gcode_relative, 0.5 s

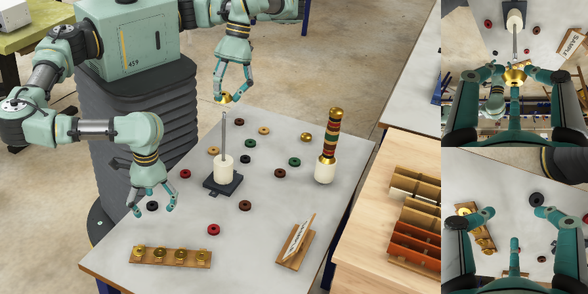R 504 -239 69, 0 0 -100, -14 99 0, 76, tips 0 -45 146, 40 23 146, -40 23 146. L 494 8 301, 14 -35 -93, 64 74 -19, 40, tips 0 27 146, 24 -13 145, -26 -14 146. Base. Camera 1256 -620 888, -62 50 -61, 62 78 1

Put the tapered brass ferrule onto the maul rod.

T1 G91 G1 X0.0 Y0.0 Z0.0 A0.0 B0.0 C0.0 S75.5
T2 G91 G1 X0.0 Y1.1 Z-16.4 A-0.8 B-0.4 C0.0 S25.6
